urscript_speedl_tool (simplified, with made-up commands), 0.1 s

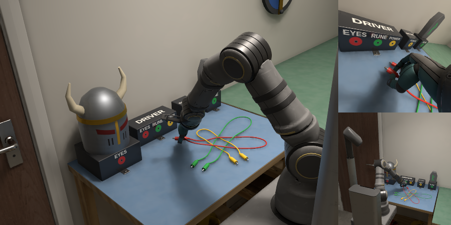R -3 626 1051, -28 96 5, 19 0 98, 0, tips 15 29 90, 15 47 91, 5 36 55. Base. Camera 655, -3 44 90, 100 7 0

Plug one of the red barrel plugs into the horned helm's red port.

speedl(in_tool([0.086, -0.223, -0.023, -0.20, -0.04, 0.69]), a=5)
rq_move(255)
set_thumb([0.000, 0.000, 0.000])
set_index([0.000, 0.000, 0.000])
set_middle([0.000, 0.000, 0.000])
set_base([0.000, 0.000, 0.00])
